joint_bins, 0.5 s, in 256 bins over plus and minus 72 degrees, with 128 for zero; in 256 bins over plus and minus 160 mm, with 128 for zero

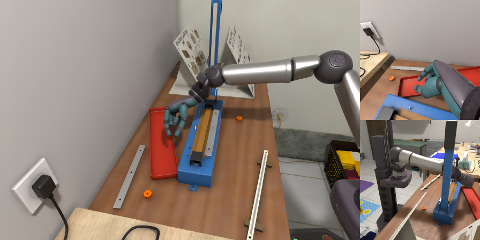R joints 71 57 64 69 -2 46 -5, 642 -235 111, 17 67 -72, 96 -26 -2, 3, tips 15 34 124, 16 60 126, 6 43 72, -10 40 65, -21 39 59. Torso joints 515. Base. Camera 607 360 596, 1 -81 -59, -100 1 -4

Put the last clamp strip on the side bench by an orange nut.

156 124 134 140 132 139 113 8 128 128 128 128 128 128 128 128 129 128 128 129 128 128 128 128 128 128 128
